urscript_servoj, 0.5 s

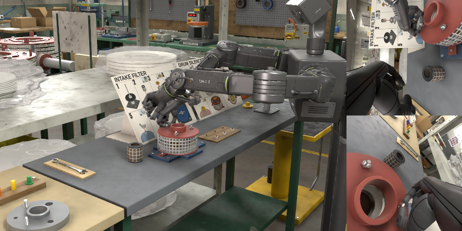R joints 99 9 -110 80 66 -54 50, 603 52 86, 8 -17 -98, 86 51 -1, 2, tips 14 29 90, 15 51 91, 6 36 56, -8 34 50, -18 34 45. L joints 106 56 -107 93 89 -38 -37, 638 259 182, 52 25 -82, -42 91 0, 11, tips 15 -23 90, 15 -56 92, 6 -37 62, -8 -34 56, -18 -33 50. Torso joints 643. Base. Camera 388 1690 614, 11 -95 -28, -99 -12 1
servoj([1.7279, 0.1529, -1.9211, 1.3949, 1.1567, -0.9347, 0.8772]) # right
rq_move(249) # right
set_thumb([0.014, 0.029, 0.090]) # right
set_index([0.015, 0.051, 0.091]) # right
set_middle([0.006, 0.036, 0.056]) # right
set_ring([-0.008, 0.034, 0.050]) # right
set_little([-0.018, 0.034, 0.045]) # right
servoj([1.8562, 0.9860, -1.8656, 1.6292, 1.5515, -0.6578, -0.6410]) # left
rq_move(222) # left
set_thumb([0.015, -0.023, 0.090]) # left
set_index([0.015, -0.056, 0.092]) # left
set_middle([0.006, -0.037, 0.062]) # left
set_ring([-0.008, -0.034, 0.056]) # left
set_little([-0.018, -0.033, 0.050]) # left
set_torso([0.643])
set_base([0.000, 0.000, 0.0000])

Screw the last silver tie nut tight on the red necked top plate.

servoj([1.5472, 0.2475, -1.6675, 1.2017, 1.7596, -0.8176, -0.5912]) # right
rq_move(236) # right
set_thumb([0.015, 0.026, 0.090]) # right
set_index([0.015, 0.052, 0.091]) # right
set_middle([0.006, 0.036, 0.060]) # right
set_ring([-0.008, 0.034, 0.053]) # right
set_little([-0.018, 0.033, 0.048]) # right
rq_move(221) # left
set_index([0.014, -0.057, 0.091]) # left
set_ring([-0.008, -0.034, 0.055]) # left
set_base([0.000, 0.000, 0.0004])
